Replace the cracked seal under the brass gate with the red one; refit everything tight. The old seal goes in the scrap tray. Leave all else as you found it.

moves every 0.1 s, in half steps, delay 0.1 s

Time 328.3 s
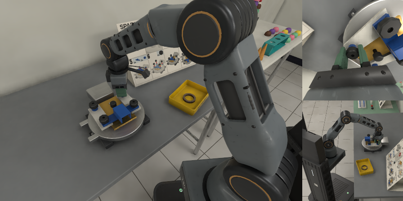C546 R473613371501600500497500400031e527526317

R500500500501622502500
R500500500501620502500
R500500500499618503500
R500500500499620503500
R500500500499620503500
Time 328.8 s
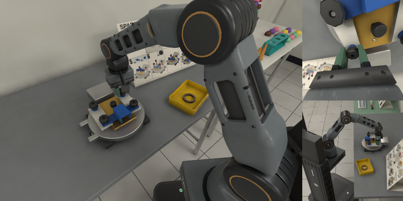C546 R473613371501600500409501459031e527526317

R500500500499622503500
R500500500499620503500
R500500500501620502500
R500500500501622502500
R500500500501620502500
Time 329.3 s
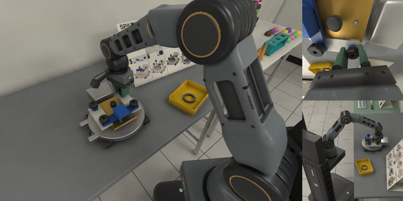C546 R473613371501600500424501565031e527526318

R500500500501618502500
R500500500501620502500
R500500500501614502500
R500500500501574502500
R500500500500530500500
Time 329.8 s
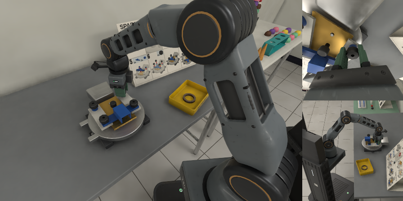C546 R473614371500600500522500598031e527526318

hold
hold
R500500500500504500514
R500500500500504500506
hold
hold
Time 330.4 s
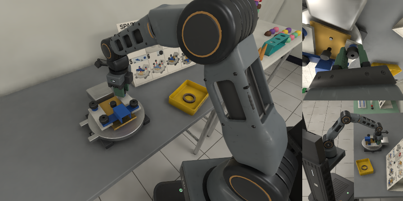C546 R473614371500600500533500595034e527526318

R500498500500502500497
hold
R500496500500498500540
R500476500500488500540
R502452499500474500540
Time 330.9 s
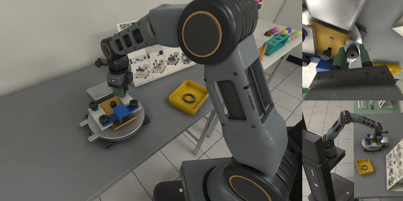C546 R473613371500600500534500594037e527526317

R503440495500440500540
R501440491502408499540
R504442486502392499533
R506444479500390500500
R508446472499388498500
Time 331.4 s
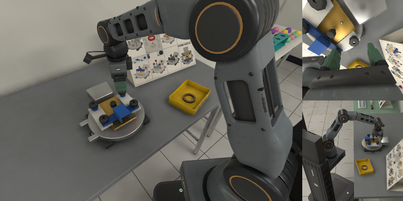C546 R473599369500600500472500596080e531521313

R510450465499390498500
R512458459499390498500
R515464454500390500500
R516472449500390500500
R516478445500390500500
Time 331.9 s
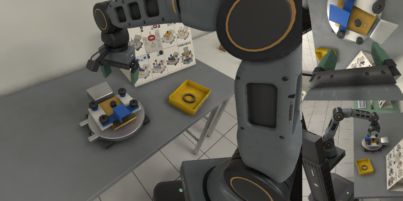C546 R476586360500600500403500524094e538516304

R516484443499390498500
R516492445499392498500
R514502452500406500500
R510508464500426500500
R505506482500458500500
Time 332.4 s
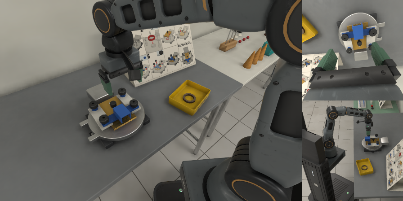C546 R481583345500600500426500432094e546512295

hold
R500500500
hold
hold
R500500500
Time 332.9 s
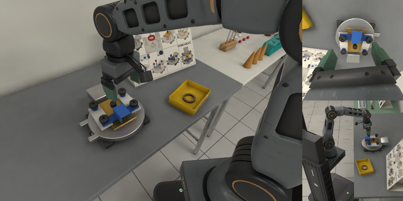C546 R481583343500600500440500420094e548512294

hold
hold
hold
hold
hold
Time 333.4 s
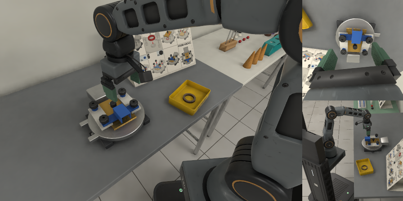C546 R481583343500600500440500420094e548512294

done
